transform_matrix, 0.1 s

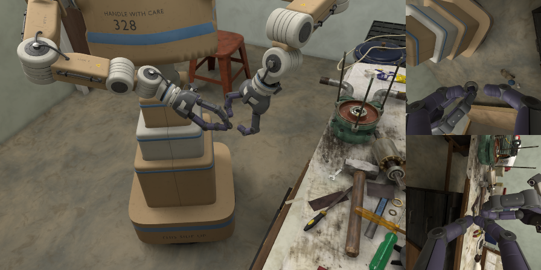R 378 211 150, 27 83 -48, 17 45 88, 0, tips 0 -7 146, 0 7 146. L 373 239 152, -17 -45 -87, 77 49 -40, 30, tips 0 24 130, 0 -23 131. Camera 1045 195 738, -73 -5 -68, 1 100 -8
right matrix: -0.947 0.166 0.274 0.378 0.320 0.452 0.832 0.211 0.014 0.876 -0.482 0.150; gripper: 0.000; thumb: 0.000 -0.007 0.146; index: 0.000 0.007 0.146
left matrix: -0.614 0.771 -0.169 0.373 0.742 0.492 -0.455 0.239 -0.268 -0.404 -0.875 0.152; gripper: 0.030; thumb: 0.000 0.024 0.130; index: 0.000 -0.023 0.131

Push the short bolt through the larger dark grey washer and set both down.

right matrix: -0.947 0.166 0.274 0.378 0.321 0.453 0.832 0.211 0.014 0.876 -0.482 0.150; thumb: 0.000 0.000 0.142; index: 0.000 -0.002 0.142
left matrix: -0.693 0.705 -0.150 0.377 0.690 0.591 -0.418 0.283 -0.206 -0.393 -0.896 0.144; index: 0.000 -0.022 0.131
